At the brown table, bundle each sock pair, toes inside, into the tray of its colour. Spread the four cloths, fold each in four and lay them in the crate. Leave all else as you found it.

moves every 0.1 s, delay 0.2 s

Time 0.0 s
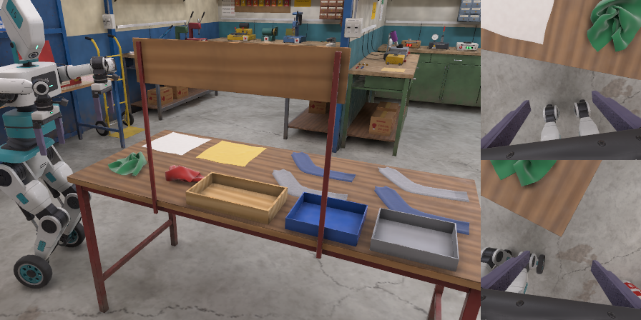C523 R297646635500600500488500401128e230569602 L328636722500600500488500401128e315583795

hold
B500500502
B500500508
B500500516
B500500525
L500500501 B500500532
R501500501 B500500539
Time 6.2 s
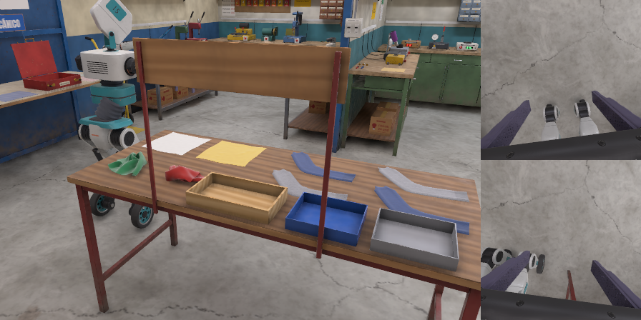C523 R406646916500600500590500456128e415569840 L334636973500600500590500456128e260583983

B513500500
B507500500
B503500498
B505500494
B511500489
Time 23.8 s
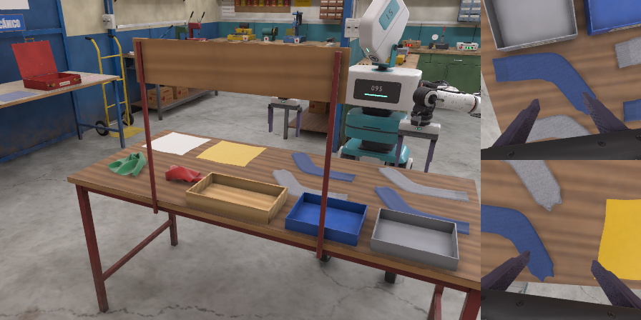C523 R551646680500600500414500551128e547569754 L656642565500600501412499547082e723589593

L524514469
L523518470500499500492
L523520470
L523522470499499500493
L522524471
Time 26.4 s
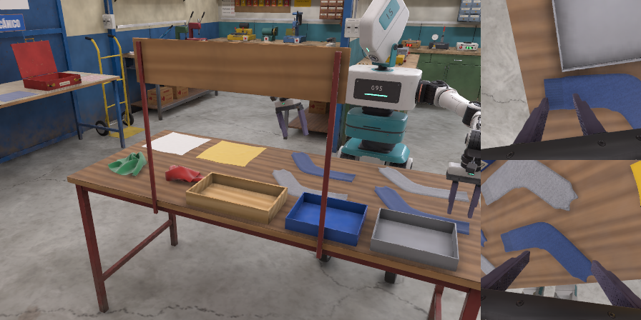C523 R566645671530593479448535578128e547574760 L684667528500600500410500544050e722599593

R527474468496530466500e500523512
R524467466497531462500e500528509
R518461464499531457500e501530508
R512456463501530453500
R503453462504529448500
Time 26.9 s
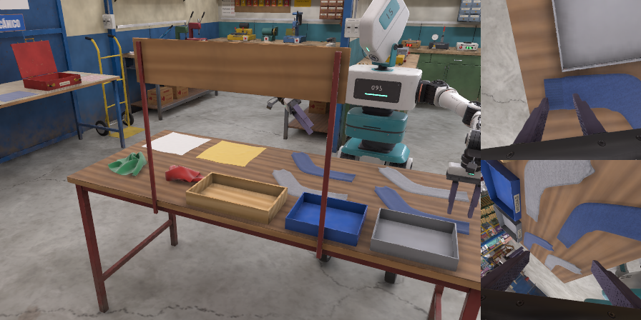C523 R580631654559560445527549583128e547586765 L684668528500600500410500544050e722599593

R495453463507526444500e500535499
R487455464509523440500e500535493
R481459464511519436500e500536490
R476469464514515433500e500536485
R475480464516510431500e500534480
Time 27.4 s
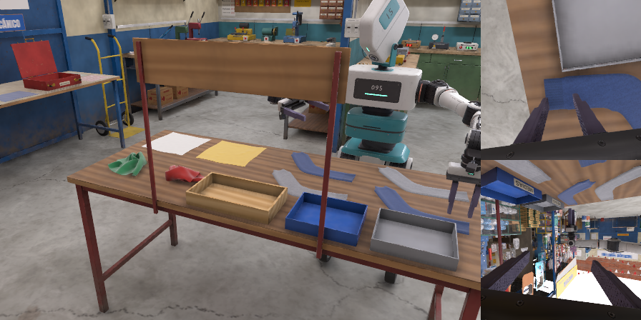C523 R578606634556503417580472553128e547604765 L684667528500600500410500544050e722599593

R478492463518506429500e501534476
R485505461520501429500e501531471
R496518459523497430500
R508528458526495432500
R522535458528493435500 L500500500
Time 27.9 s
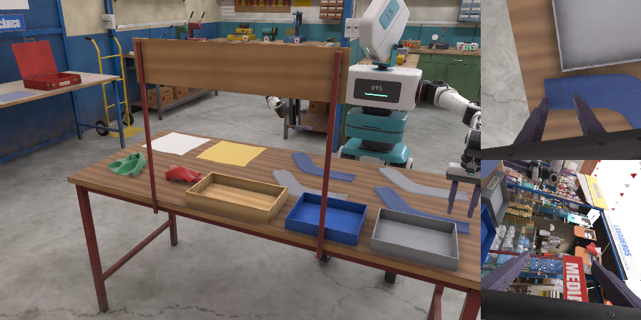C523 R568601613526477406485403520128e547622753 L684667528500600500410500544050e722599593

R534540460531492438500
R543543464534493443500e504511456
R550544470536494450500e504504454
R552543476537495456500e504497453
R551540482538498462500e505492453
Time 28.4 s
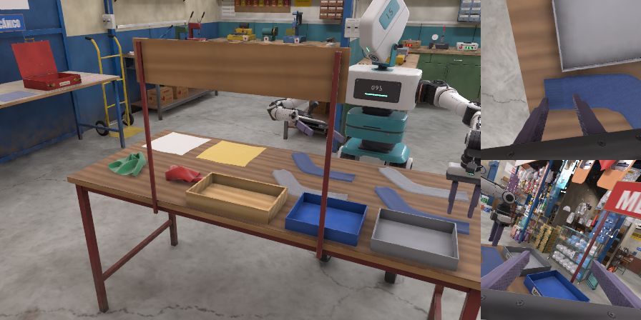C523 R585621591525505403405483475128e548631730 L684668528500600500410500544050e722599593

R549537489538501469500e507489454
R544534495538503475500e509485455
R538530501538506479500e510481457
R533525506537508485500e511477459
R527522511535510490500e512475462
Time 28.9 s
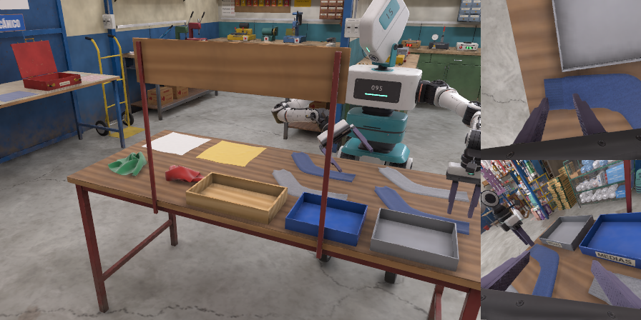C523 R611642583541547422419558493128e551627704 L684667528500600500410500544050e722599593

R522518515533512494500e513475466
R517514517531513497500e515475468
R512510519528514500500e515472471
R508506521526514503500e515472475
R504503521523514505500e516475478
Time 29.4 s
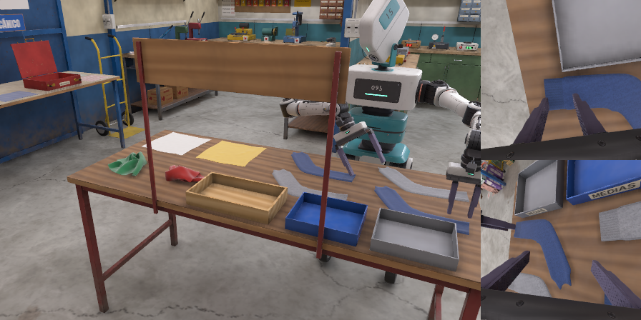C523 R624653591537581455434557549128e558614684 L684668528500600500410500544050e722599593

R501500520520515506500e516477481
R498497519517514508500e515477484
R496495518515513508500e515481486 Le499497499
R496495516513512508500e514482488
R496495515510511508500e512484490
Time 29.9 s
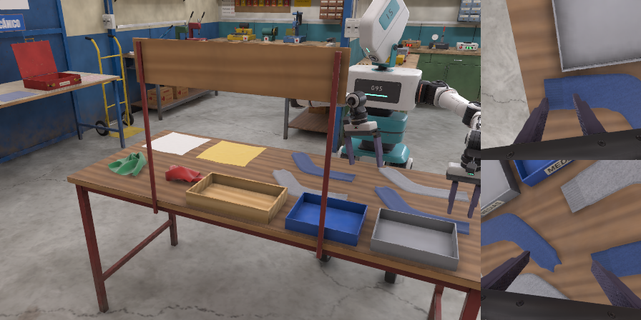C523 R625653602518597482449524583128e566600672 L684668528500600500410500544050e722600593

R496493512508510507500e510486493 Le500500500
R495493509506508506500e509486494
R497496508505506505500
R497496505504504504500
R499497503502502502500
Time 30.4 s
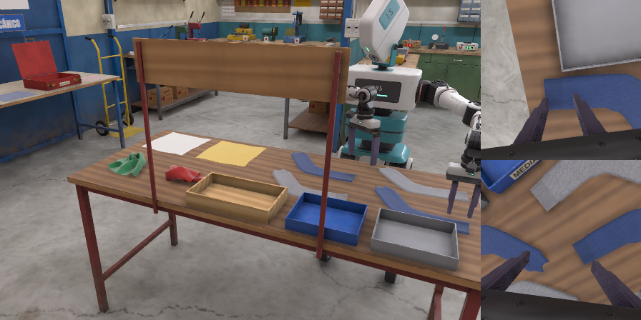C523 R623650609503600497465504593128e572592668 L684668528500600500410500544050e722599593

R500499502500501501500
hold
hold
hold
R507501494500501499494
R515503488501503499480 L499500500
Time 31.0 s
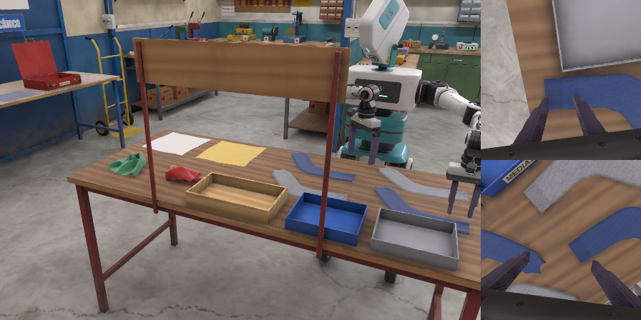C523 R623649610500600500468500595128e574590667 L684667528500600500410500544050e722599593

R523507483501505499500
R528510478500507498472 L499501500
R531514476500508498500 L499501500
R532518476500509498482 L499502500
R529522478500510497500 L499503500
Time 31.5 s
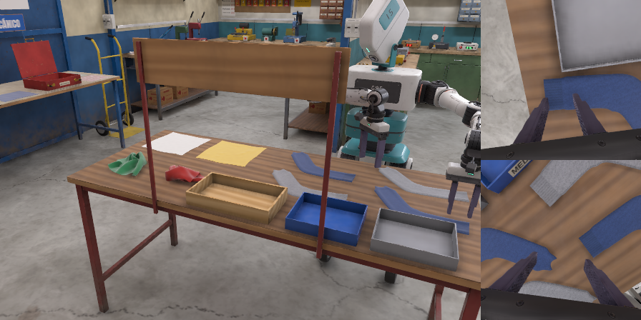C523 R632651603502600501475500597090e584592661 L684668528500600500410500544050e722599593

R523525482499510497481 L499503500
R516527487499509498500 L499504500
R511528491499509498500e512512498 L499505500
R506527495500506498500e505510501 L500510500
R502526498e502513502 L500515500
